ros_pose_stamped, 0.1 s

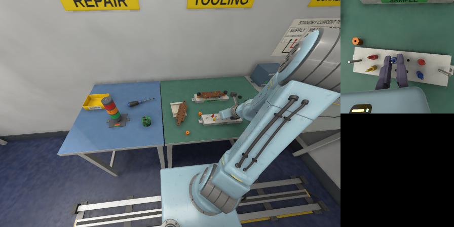R 434 -193 60, 62 17 -77, 27 -96 0, 12. Base. Camera 17 177 585, 64 -6 -77, -10 -100 0
pose: {position: {x: 0.4344, y: -0.1929, z: 0.0596}, orientation: {x: -0.931, y: -0.127, z: -0.339, w: 0.046}}
gripper: {position: 0.0116}
base: {forward: 0.0000, left: 0.0000, turn_left: 0.000}

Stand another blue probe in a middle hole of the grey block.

pose: {position: {x: 0.4345, y: -0.1930, z: 0.0546}, orientation: {x: -0.932, y: -0.127, z: -0.337, w: 0.048}}
gripper: {position: 0.0021}
base: {forward: -0.0001, left: -0.0002, turn_left: 0.000}
